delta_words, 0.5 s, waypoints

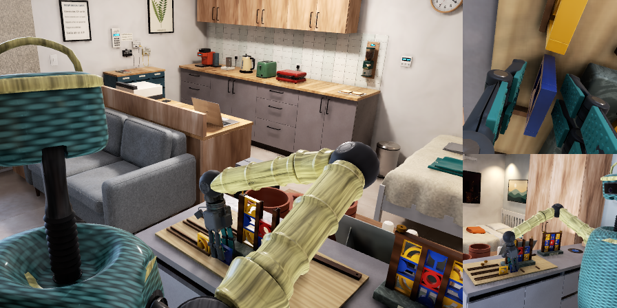R 0 767 1110, 18 97 -16, 68 0 73, 40. Base. Camera 821, 1 36 93, 100 -4 0

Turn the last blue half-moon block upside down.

R right 9 down 1 near 9 tipaway 22 tipleft 25 B500500500
